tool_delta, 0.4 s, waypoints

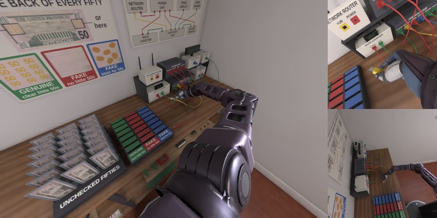R 68 484 588, -82 53 -21, 1 38 92, 4, tips 13 27 104, 14 48 106, 6 38 53, -8 35 47, -18 35 42. Base. Head -52 45. Camera 623, 0 71 71, 100 0 0

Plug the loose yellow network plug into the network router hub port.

R537520503506520528497t503513496i501490496m500501499r500500500l501499501 B500500500 E501500
